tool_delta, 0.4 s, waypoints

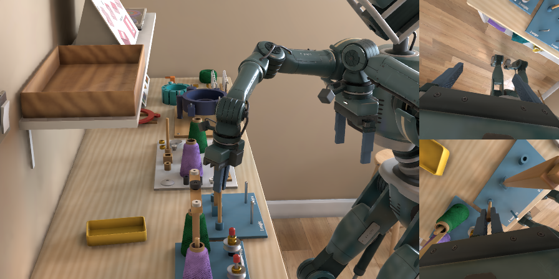R 23 696 1456, -12 99 9, 58 0 81, 9. L 313 529 1299, 0 100 0, -27 0 96, 110. Base. Camera 830, 0 36 93, 100 0 0

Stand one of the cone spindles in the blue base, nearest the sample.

R499500509500500500491 B500500500
